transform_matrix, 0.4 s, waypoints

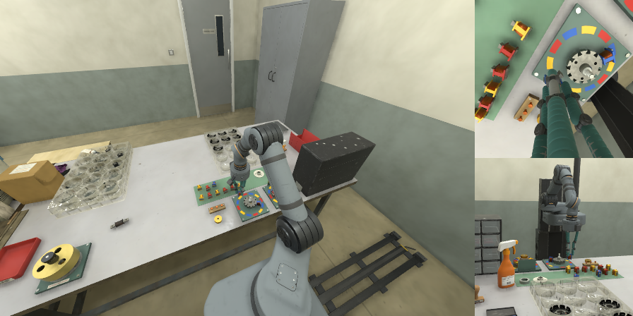R 553 -90 88, 1 0 -100, -23 -97 0, 22. Base. Camera 19 137 820, 71 -28 -64, -37 -93 0
matrix: 0.973 -0.229 0.005 0.553 -0.229 -0.973 -0.004 -0.090 0.006 0.003 -1.000 0.088; gripper: 0.022
base: 0.000 0.000 0.000

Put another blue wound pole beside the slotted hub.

matrix: 0.866 -0.500 -0.003 0.527 -0.500 -0.866 0.000 -0.092 -0.002 0.002 -1.000 0.087; gripper: 0.000
